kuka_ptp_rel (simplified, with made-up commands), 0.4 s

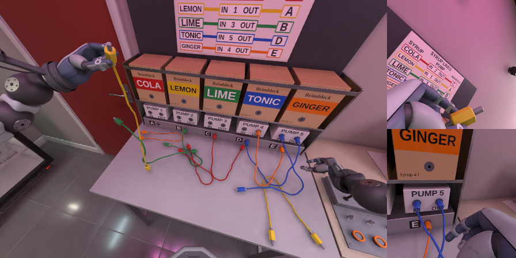R joints 139 113 65 137 75 29 -4, 408 -416 191, 52 37 -77, 57 -82 -1, 17, tips 13 19 105, 13 59 105, 6 36 62, -8 34 56. L joints 152 64 30 104 -43 -33 28, 442 168 548, -34 -94 10, -90 29 -31, 5, tips 11 -26 104, 13 -51 105, 5 -38 53, -8 -36 47. Torso joints 814. Base. Head 0 45. Camera 134 -2 650, 71 0 -71, 0 -100 0

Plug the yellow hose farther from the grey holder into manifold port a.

R: PTP_REL {A1 -0.01, A2 0.09, A3 -0.10, A4 -0.24, A5 -0.22, A6 -0.02, A7 -0.35}
L: PTP_REL {A1 -0.10, A2 -0.16, A3 0.08, A4 -0.01, A5 0.00, A6 0.12, A7 -0.01}
L: GRIP(0.0)
SET_base({forward -0.2, left -0.7, turn_left -0.02})
